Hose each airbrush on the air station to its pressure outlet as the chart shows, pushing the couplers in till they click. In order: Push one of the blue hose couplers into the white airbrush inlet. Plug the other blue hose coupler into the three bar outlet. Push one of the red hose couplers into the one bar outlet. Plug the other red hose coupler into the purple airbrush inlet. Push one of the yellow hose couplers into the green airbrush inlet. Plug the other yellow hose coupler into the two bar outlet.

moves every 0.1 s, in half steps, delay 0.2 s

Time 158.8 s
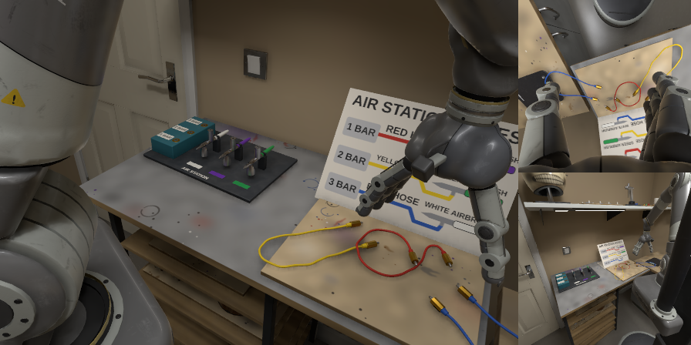C532 R559585350500600500439500580152t500408676i530590678m500590678r470590678e480467316

hold
Ri500503499r500503499
Ri500513494r500513494
Ri500520490r500520490
Ri500527483r500527483
Ri500521485r500521485
Ri500513490r500513490
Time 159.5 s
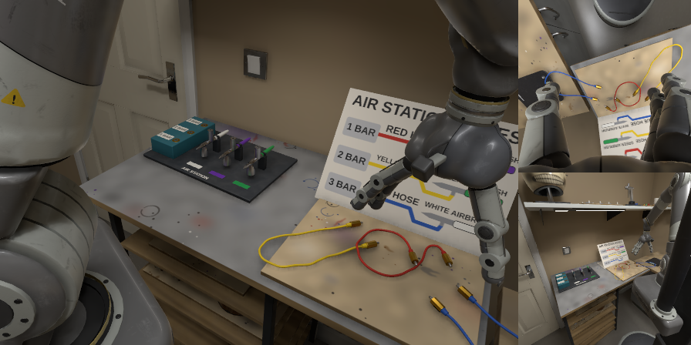C532 R559585350500600500439500580152t500407676i530611668m500590678r470611668e480467316

Ri500507494r500507494
hold
Rt500501500m500499500
R502502500502504500500t500509500m500491500
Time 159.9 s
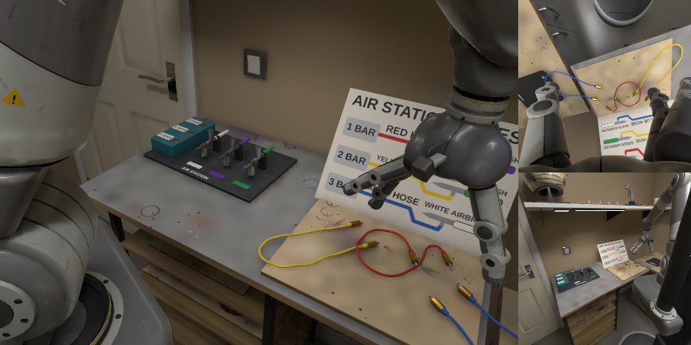C532 R559585350500600500439500580152t500407676i530624657m500590678r470624657e480467316

R504506500502508502500t500512500m500488500
R510510499503514506500t500511499m500489499
R516516501507524509500t500509499m500490499
R520522502511530509500t500507500m500489500
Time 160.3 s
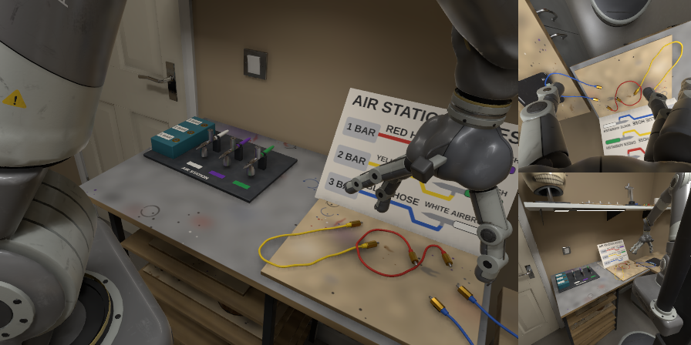C532 R560586350498600502444498583136t500419676i530625657m500578678r470625657e482468316

R520524500511532509500t500507500m500488500
R520522498511534511500t500507500m500488500
R522522500511534511500t500507500m500488500
R524524502511534511500t500508500m500488500
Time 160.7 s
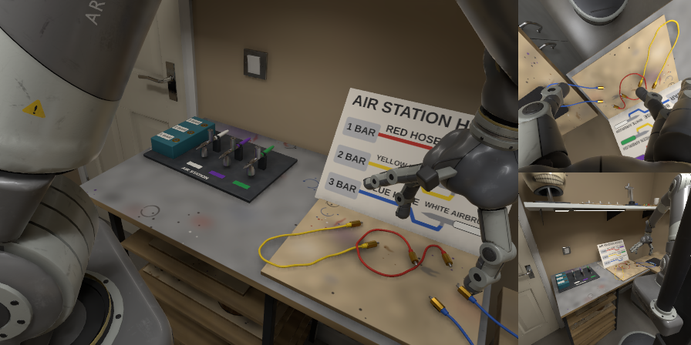C532 R564591351492599511467487594113t500427676i530625657m500564678r470625657e490472316

R522524500511534511500t500508499m500488500
R522526500511534511500t500509500m500488497
R526528500513532513500t500509500m500488491
R530532498513530515500t500510500m500487485
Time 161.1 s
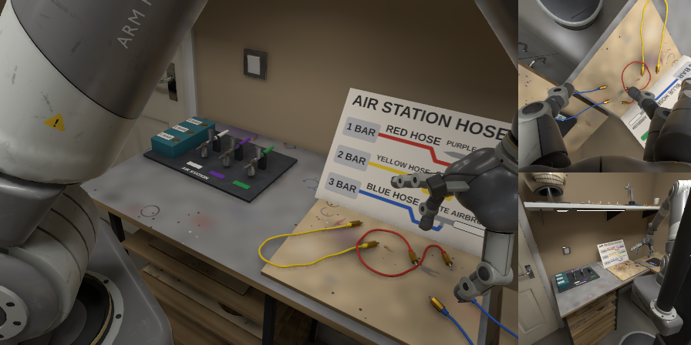C532 R569597351487597522495477597089t500436676i530625657m500549677r470625657e498476314

R534536499513530517500t500510500m500488486
R536536499512530519500t500510500m500489491
R536536499512530519500t500511494m500490496
R534536499514528519500t500512489m500494499
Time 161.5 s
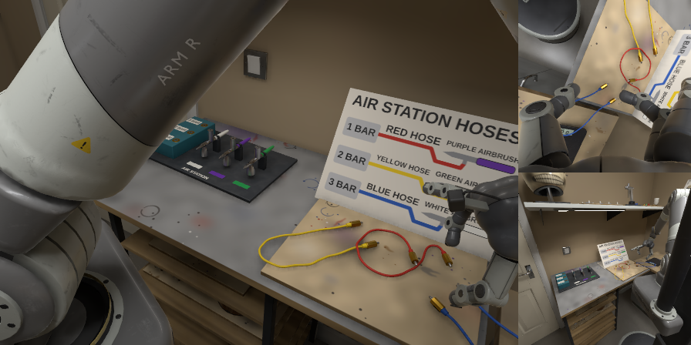C532 R577604351481592534521470593062t500447676i530625657m500532661r470625657e510485312

R532534499514528521500t500512485m500495500
R532532499512526523500t500513487
R530532498510526525500t500510492
R530532498512524525500t500507496
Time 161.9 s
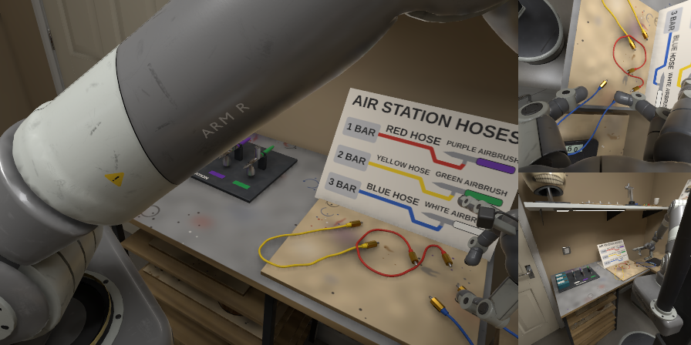C532 R584612351474584547545467583038t500464661i530625657m500525660r470625657e521497308

R530530498512524525500t500505499
R528532498510524527500t500505501
R526534498510524527500t500504501
R520538500510524525500
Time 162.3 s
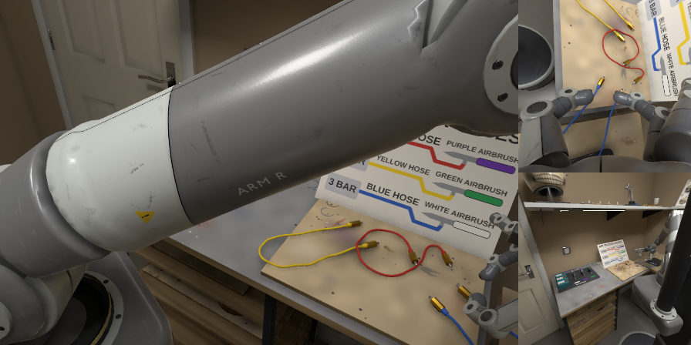C532 R590618351468574559566473570029t500471657i530625657m500524660r470625657e531512305

R514540497508522525500t500501500
R508536499506516521500
R504530500505512514500
R500518502
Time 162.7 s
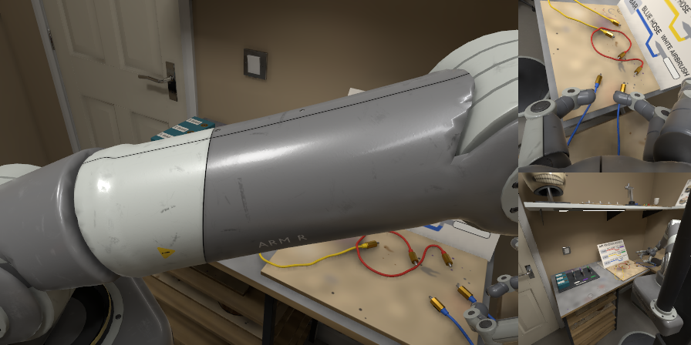C532 R594626351464564568580483558027t500474658i530625657m500524660r470625657e537526302

hold
R498500500500500500500
R500500500
hold
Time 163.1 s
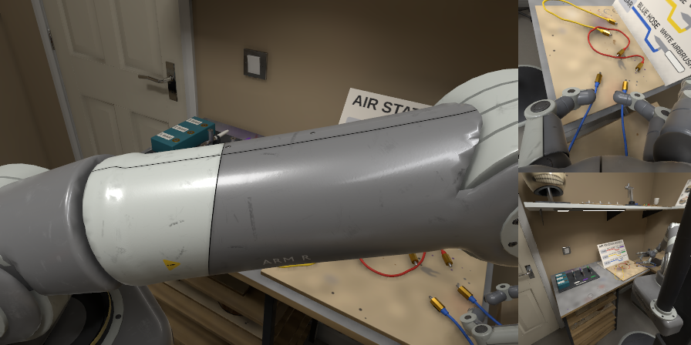C532 R594629351464562570582485555027t500474658i530625657m500524660r470625657e538529301

hold
R498500502
R493506507
R489514515
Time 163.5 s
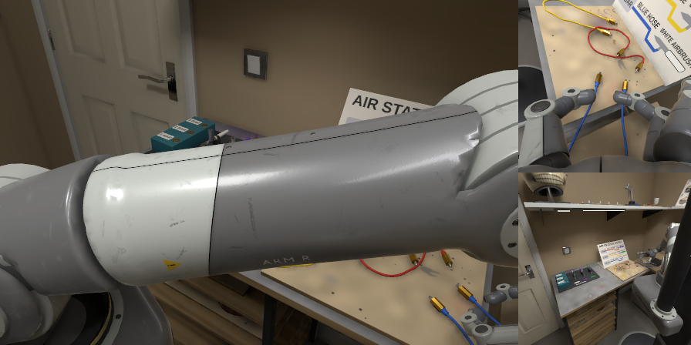C532 R594629351464562570582485555027t500474658i530625657m500524660r470625657e538529301

R480526528500502500500
R471536538
R471540538
R475538532
